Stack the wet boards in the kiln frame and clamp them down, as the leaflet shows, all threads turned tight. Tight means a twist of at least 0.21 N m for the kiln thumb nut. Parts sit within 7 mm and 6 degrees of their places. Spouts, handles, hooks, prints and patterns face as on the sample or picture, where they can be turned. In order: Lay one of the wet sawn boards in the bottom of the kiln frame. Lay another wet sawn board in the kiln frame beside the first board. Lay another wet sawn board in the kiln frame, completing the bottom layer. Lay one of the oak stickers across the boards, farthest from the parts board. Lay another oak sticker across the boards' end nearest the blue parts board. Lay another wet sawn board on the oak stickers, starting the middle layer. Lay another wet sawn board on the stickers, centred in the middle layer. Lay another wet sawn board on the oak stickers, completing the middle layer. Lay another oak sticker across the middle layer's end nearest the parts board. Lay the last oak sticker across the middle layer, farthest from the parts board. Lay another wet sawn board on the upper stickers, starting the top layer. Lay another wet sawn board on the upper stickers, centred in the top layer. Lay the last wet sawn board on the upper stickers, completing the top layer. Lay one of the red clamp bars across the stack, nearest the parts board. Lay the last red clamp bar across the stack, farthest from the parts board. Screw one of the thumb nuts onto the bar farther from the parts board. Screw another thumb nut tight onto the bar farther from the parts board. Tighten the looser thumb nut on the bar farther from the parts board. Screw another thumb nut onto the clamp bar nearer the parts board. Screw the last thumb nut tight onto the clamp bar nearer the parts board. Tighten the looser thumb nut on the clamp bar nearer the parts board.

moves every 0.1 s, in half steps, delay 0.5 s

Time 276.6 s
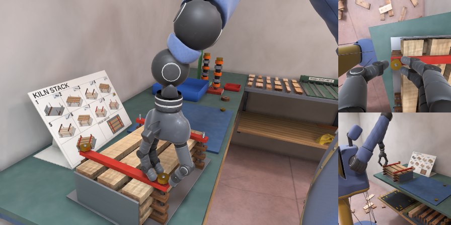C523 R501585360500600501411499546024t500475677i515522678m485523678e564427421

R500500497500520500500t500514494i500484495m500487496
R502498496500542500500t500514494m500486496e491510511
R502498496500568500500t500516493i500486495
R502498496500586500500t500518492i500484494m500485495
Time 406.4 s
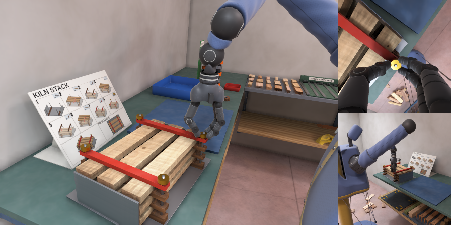C523 R533586422500600501599500511016t500480676i515519677m485519678e597451495

R501498502500596500500t500519492i500487495e505512512
R502496499500570500500t500520491i500486494
R502496499
R500498497502506499500
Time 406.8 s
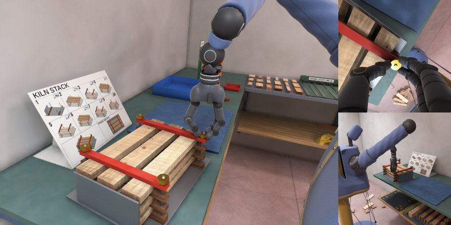C523 R533586422500600500599500486015t500481676i515518677m485519678e597453497

Rm500483493
R500496497501502502500
R502496499501530502500
R503496500500568500500
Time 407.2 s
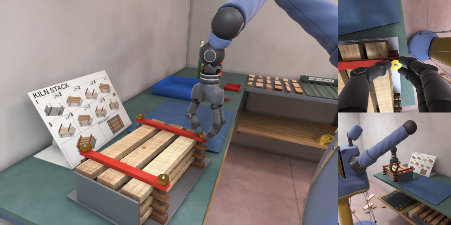C523 R533586423500600500577500436015t500481676i515518677m485519678e598454498

R503498500500590500500e505514512
R503498500500596500500
R503496497502588499500e501508507
R500496497502554499500
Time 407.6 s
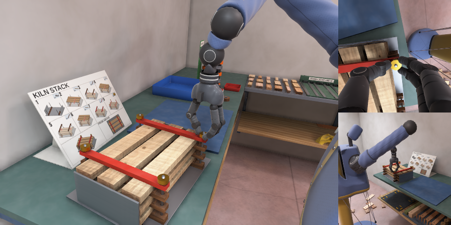C523 R533586423500600500575500433015t500481676i515518677m485519678e597454498

hold
R500496497500504500500
hold
R500496497500510500500
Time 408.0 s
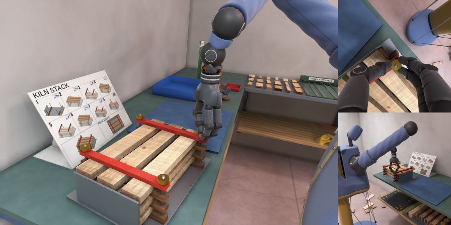C523 R534586423500600500520500402015t500481676i515518677m485520678e598457500

R500496497500546500500
R500496497502580499500e501508507
R502496496502596499500
R502496496503598500500e501508507
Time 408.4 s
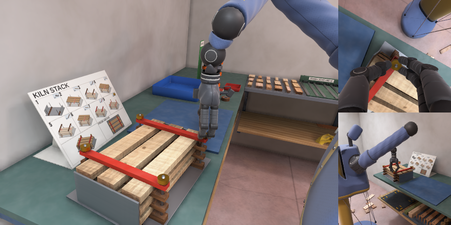C523 R534586423500600500505500400015t500481676i515518677m485520678e598457500

R496496498501578502500i500490496m500477492
R494496502500540500500t500518492i500493497m500474491
R493496504500514500500t500519492i500492497m500477493
hold
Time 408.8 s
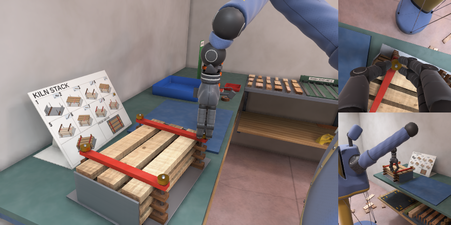C523 R535586423501600500467500405016t500481676i515517677m485522678e597458501

hold
Rt500510496i500497498m500488497
Rt500499500i500500499m500499500
Rt500498500i500502500m500501500
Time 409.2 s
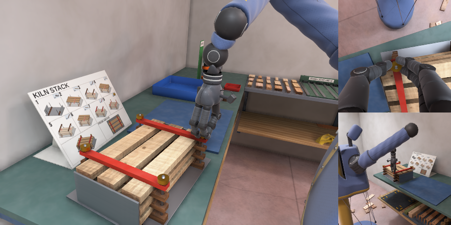C523 R536586422500600500431500428013t500482675i515511675m485525679e597460502

Rt500497500i500503500m500502500
Rt500497500i500504500m500503500
Rt500494500i500511500m500504499
Rt500494501i500515502
Ri500518503m500501499
Rt500497501i500517503m500497500
Ri500507501m500496500
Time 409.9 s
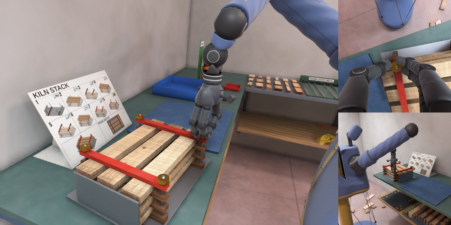C523 R536586422501600500431501428019t500479676i515512676m485528679e597460502

R503496495500488500500i500499500
R500496494500466500500i500496500e504496499
R499498496500440500500i500496500
R497498497500420500500e503494497
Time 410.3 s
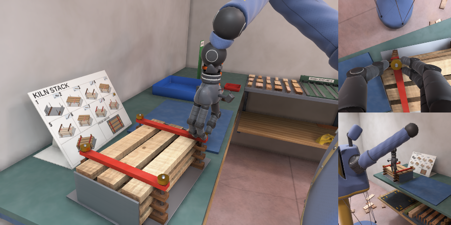C523 R534586423500600500430500429033t500473676i515529678m485530678e597460502

R499498498500410500500
R499498498501406502500i500499500e503492497
R499498496500404500500
R499498496500404500500e502492496
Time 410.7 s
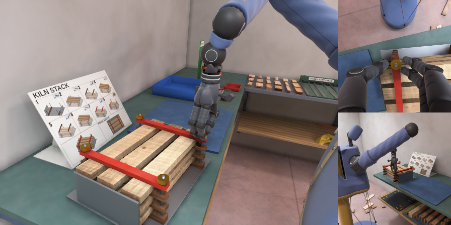C523 R534586423500600500449500414032t500473677i515528678m485527678e597459501

R499498496500406500500
R499498496500406500500e503494497
R499498496500406500500
R499498496500406500500e505492496
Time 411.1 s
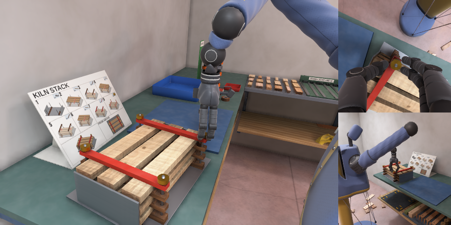C523 R534586423500600500516500401032t500473677i515527678m485527678e597456499

R499498496500404500500
R499496496500404500500e503492497
R500496494498406501500
R500498494498406501500e505492496
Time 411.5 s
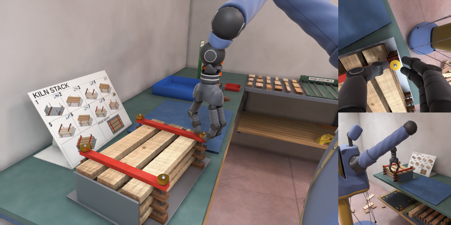C523 R533586422501600500576500435032t500473677i515527678m485527678e597455498

R502500496500406500500t500503500i500498500m500497500
R502498496500418500500t500505500i500495500m500494500
R500496494500434500500t500505500e503496497
R499496496501460502500t500505500i500495500m500494500
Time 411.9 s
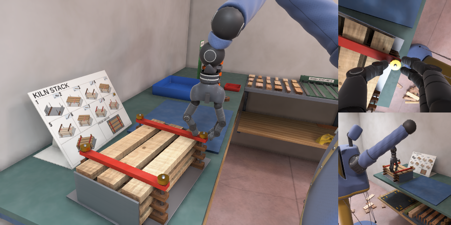C523 R533586422500600500600500500032t500472677i515527678m485527678e597452497

Rt500501500i500495500m500494500
Rt500499500i500495500m500494500
Rt500503499i500499500m500498499
R500500497500502500500t500512496i500494498m500492497
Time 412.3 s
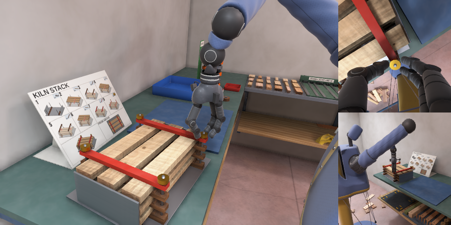C523 R533586422501600500582499557024t500476677i515523678m485522678e598451495

R499500496500526500500t500521492i500488495m500487494
R497498497500558500500t500523490i500485494m500483493e501510510
R499498498500576500500i500485494
R500498500500578500500i500485494m500480492e503510510
